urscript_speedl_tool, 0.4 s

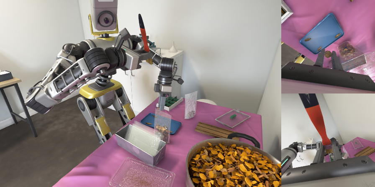R 16 123 620, 71 7 70, 67 25 -70, 25. L 87 401 696, -14 98 -14, 9 -13 -99, 23. Base. Camera 520, -1 42 91, 100 4 0

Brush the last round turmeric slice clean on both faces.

speedl(in_tool([-0.015, -0.004, 0.062, 0.00, 0.00, 0.00]), a=5) # right
rq_move(220) # right
speedl(in_tool([-0.007, 0.022, -0.227, -0.42, -0.41, 0.48]), a=5) # left
rq_move(206) # left
set_base([0.000, 0.000, 0.000])
